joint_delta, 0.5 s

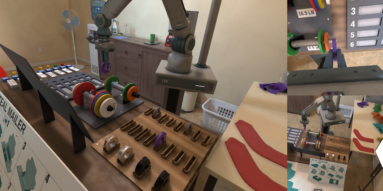R joints 34 32 -46 115 31 47 -71, 213 -419 190, 0 1 -100, -45 -89 -1, 10. Torso joints 559. Base. Camera 1057 -20 471, -87 -16 -47, -22 97 7

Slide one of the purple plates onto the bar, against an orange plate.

R603602595482585414418490 B500500500
